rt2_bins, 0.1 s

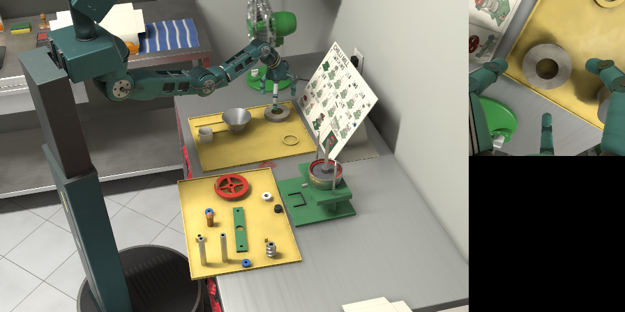R 728 28 97, 0 -1 -100, -98 20 0, 119, tips 0 -68 152, 59 34 153, -59 34 153. Base. Camera -349 -1489 1356, 38 67 -64, 85 -52 -4

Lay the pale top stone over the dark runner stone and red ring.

0 128 128 122 128 128 128 50 128 128 128 128 128 128 128 128 128 128 128 128
